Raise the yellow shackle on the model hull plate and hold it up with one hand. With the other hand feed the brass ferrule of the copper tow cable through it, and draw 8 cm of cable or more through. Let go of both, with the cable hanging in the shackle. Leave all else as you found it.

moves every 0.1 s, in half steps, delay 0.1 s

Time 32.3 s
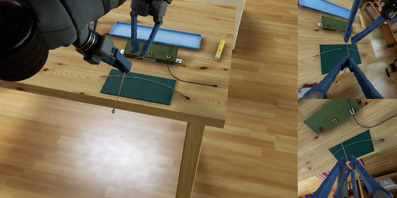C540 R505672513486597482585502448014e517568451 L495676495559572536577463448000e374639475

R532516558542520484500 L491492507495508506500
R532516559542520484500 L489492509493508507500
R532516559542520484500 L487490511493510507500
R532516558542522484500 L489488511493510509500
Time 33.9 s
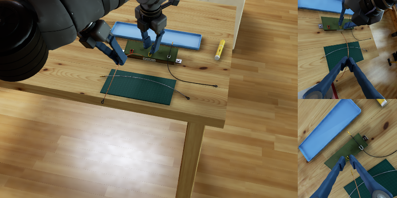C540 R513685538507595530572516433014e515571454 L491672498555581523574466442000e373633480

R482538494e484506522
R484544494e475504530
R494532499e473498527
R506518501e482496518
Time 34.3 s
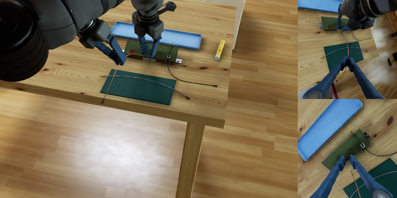C540 R511691538507595530572516433014e512572458 L491672498555581523574466442000e373633480

R512508499e491498509
R514504501e493498505
R514500503e493498505
R514502505e491498507
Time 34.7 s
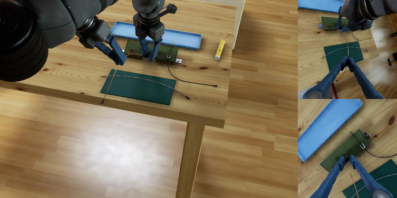C540 R512692538506595531573517433015e511571459 L491672498555581523574466442000e373633480

R514502505e491498509
R514502505e491498509
R514502505e491498509
Re491500509
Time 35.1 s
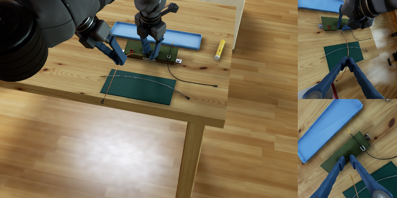C540 R514691540506595531572517433015e509571461 L491672498555581523574466442000e373633480

R508504503500502500494
hold
R506506503e491500509
hold
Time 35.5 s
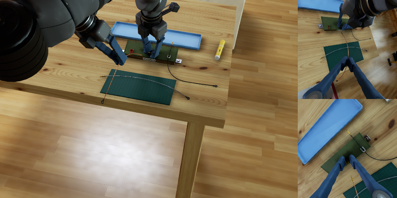C540 R514691540506595531572517433014e508570461 L491672498555581523574466442000e373633480

hold
R506506499498500498500
R506506499498498496500
R506506499497484494500e495502506
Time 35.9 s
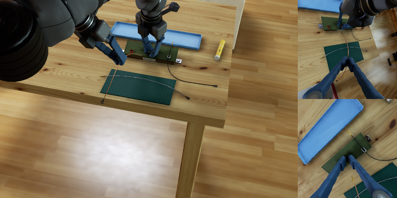C540 R514691541506595531572517433009e507570462 L491672498555581523574466442000e373633480

R504506500497470490500e496502504
R504504500495460485500e498502504 L502500502
R502504500496456483500e498502504 L506500503
R502504500496454483500e496502504 L509500507
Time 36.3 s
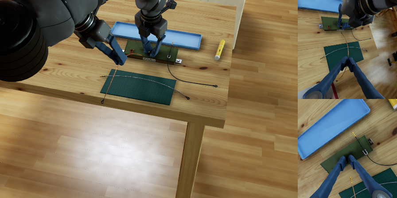C540 R514691541506595531583512445009e506570463 L491672498555581523574466442000e373633480

R500504500495454485500e496502504 L513500509
R500504502497454486500e496502504 L515500514
R500504502497456486500e496502504 L517500516
R500502502497468490500e498502504 L515502516
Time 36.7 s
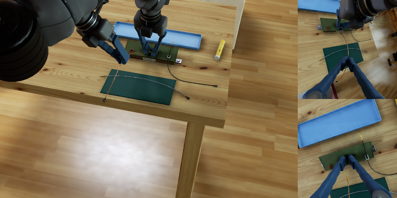C540 R514691541506595531596503471009e506569463 L493672500555581523574466442000e375631479

R502500502 L511502515e508482505
R502498504 L507502511e503478508
L505500509e501476512
hold
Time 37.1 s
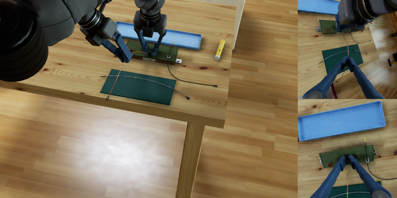C540 R513691541506595530598500479009e505570463 L495672502555581523574466442000e377629479

R502498504
hold
hold
hold
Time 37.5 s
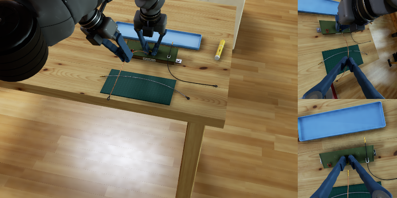C540 R513691542506595530598500479009e505570463 L495672502555581523574466442000e377627480

hold
hold
R502498504 L500500502
R502496504 L502500504
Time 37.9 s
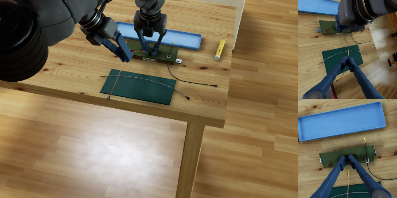C540 R513691542506595530598500479009e505570463 L495672503555581523574466442000e377627480

L503500508
R502494504 L503500508
R501494506 L503500508
L503500506
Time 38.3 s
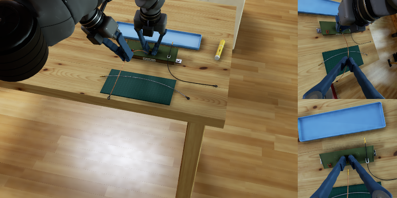C540 R514690542506595530598500479009e505570463 L495672504555581523574466442000e377627480

R502494504
hold
hold
hold
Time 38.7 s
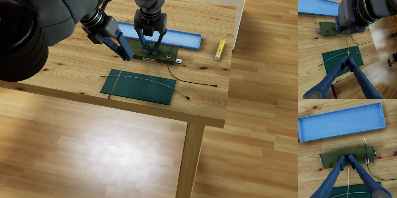C540 R514690542506595530598500479009e505570463 L496672504555581523574466442000e377626480

hold
L500500502
L498500504
L497500508500502500500
L497500512500504500500
L498500516500506500500
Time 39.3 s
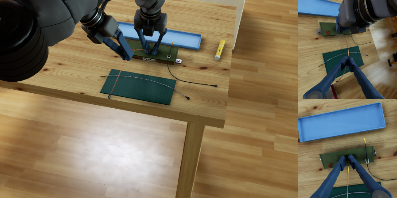C540 R514690542506595530598500479009e505570463 L495672505555581522574466441000e377626480

L498502516500506500500
L498502516500506500500
L500504516
L501504514
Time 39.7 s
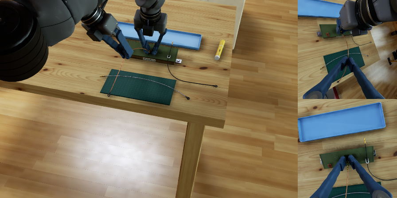C540 R514690542506595530598500479009e505570463 L495672508555581520571466439000e377626480

L503508512500502500500
L503512508
L504518504
L502522500
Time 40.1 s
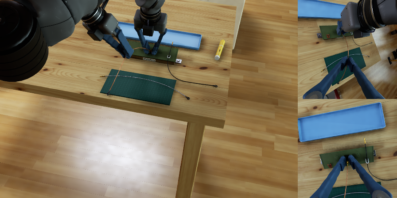C540 R514690542506595530598500479009e505570463 L496674510556581520571466438000e378626480

L502522496e500500502
L502518496e497492506
L500512498e497488508
Le497492506
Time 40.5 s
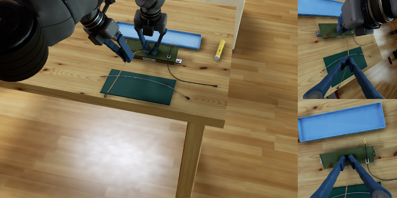C540 R514690542506595530598500479009e505570463 L496677509556581520571466438000e378626480

L500502500
hold
hold
L500500500
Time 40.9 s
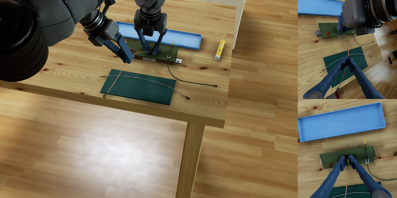C540 R514690542506595530598500479009e505570463 L496678509556581520571466438000e378625480

hold
Le497492506
Le497474512
L500500500e498458518
Le500448520
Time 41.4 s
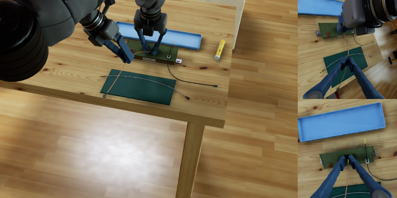C540 R514690542506595530598500479009e505570463 L496678509556581520571466438000e378622482

L500502500e500448518
L500510498500500498500e499470512
L500520496500500496500e496494504
L503530494501498494500
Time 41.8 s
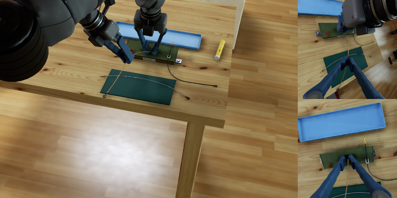C540 R514690542506595530598500479009e505570463 L496679509556580520571466438000e377616484

L503534494501498492500
L504536496499498490500
L504536502501498490500
L505532509501496488500
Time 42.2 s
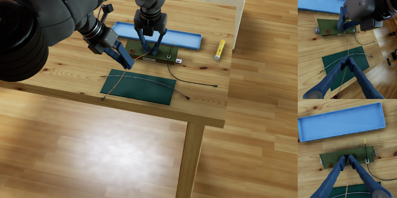C540 R514690542506595530598500479009e505570463 L497684509560577521570463439000e376620483

L507528513501496486500
L510522517502496484500
L512516523502496482500
L513512527502494480500
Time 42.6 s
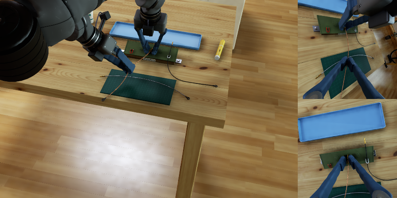C540 R514690542506595530598500479009e505570463 L498688510564573523568459440000e375624483

L513508529502494478500
L517504534503492474500
L519502536503492472500
L520498540503492470500
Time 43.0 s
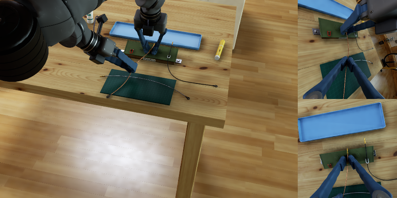C540 R514690542506595530598500479009e505570463 L500690515572565526565451442000e374628481

L518498540503492470500
L516494540505492472500
L513494535505492474500
L509492533502494482500
